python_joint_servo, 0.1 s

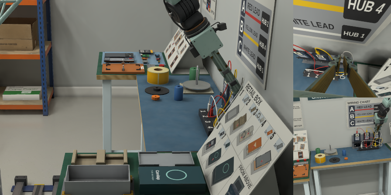R joints -32 42 105 99 -19 -72, 875 399 200, 58 -1 -81, -1 -100 1, 11. Torso joints 156. Camera 446 -1164 738, 7 93 -35, 100 -7 2
arm.servo_j([-0.556, 0.726, 1.825, 1.720, -0.328, -1.256])
arm.gripper.move(0.011)
torso.move(0.156)

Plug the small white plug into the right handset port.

arm.servo_j([-0.555, 0.739, 1.823, 1.712, -0.324, -1.246])
arm.gripper.move(0.000)
